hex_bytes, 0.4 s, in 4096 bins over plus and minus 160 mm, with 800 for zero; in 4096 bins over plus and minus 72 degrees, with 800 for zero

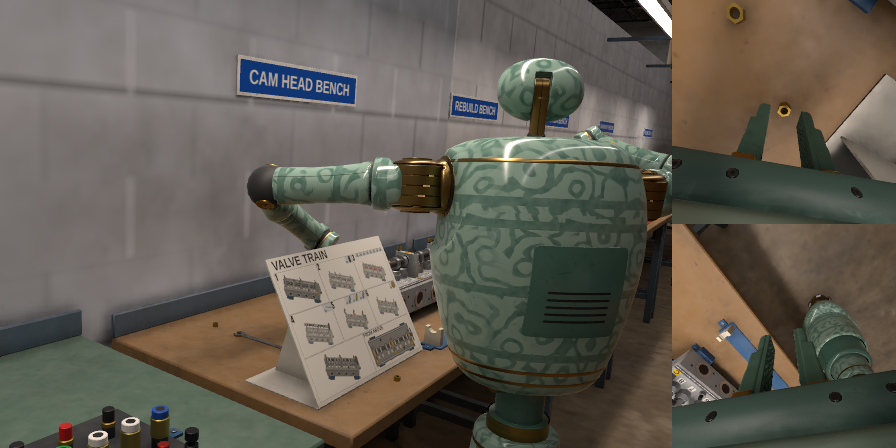R 695 217 1660, 0 100 0, 57 0 -82, 22. L -20 500 1495, -1 100 1, 94 1 -33, 30. Base. Camera 534, 1 16 99, 100 -6 0

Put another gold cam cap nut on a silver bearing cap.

800800800800800800CC07F980B8A27FF7FF88DBB0800800800
